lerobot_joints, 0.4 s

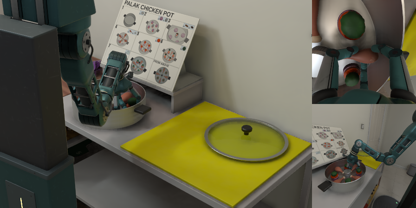R joints -16 19 100 12 -92 132, 509 100 34, 9 -30 -95, -47 -85 23, 43, tips 0 -25 151, 26 15 152, -30 17 152. Torso joints 701. Base. Camera -947 -932 978, 76 47 -46, 53 -85 1
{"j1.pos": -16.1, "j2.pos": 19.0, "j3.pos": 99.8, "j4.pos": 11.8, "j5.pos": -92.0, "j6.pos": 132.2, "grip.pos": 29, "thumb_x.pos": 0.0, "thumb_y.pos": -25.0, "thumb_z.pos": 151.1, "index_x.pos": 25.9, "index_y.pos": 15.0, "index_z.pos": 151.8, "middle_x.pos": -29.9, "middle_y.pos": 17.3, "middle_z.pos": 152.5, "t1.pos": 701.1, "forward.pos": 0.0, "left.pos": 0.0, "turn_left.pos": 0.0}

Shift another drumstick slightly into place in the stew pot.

{"j1.pos": -16.0, "j2.pos": 18.9, "j3.pos": 99.7, "j4.pos": 11.8, "j5.pos": -91.9, "j6.pos": 131.6, "grip.pos": 31, "thumb_x.pos": 0.0, "thumb_y.pos": -26.1, "thumb_z.pos": 151.1, "index_x.pos": 27.1, "index_y.pos": 15.6, "index_z.pos": 151.8, "middle_x.pos": -31.0, "middle_y.pos": 17.3, "middle_z.pos": 152.5, "t1.pos": 701.1, "forward.pos": 0.0, "left.pos": 0.0, "turn_left.pos": 0.0}
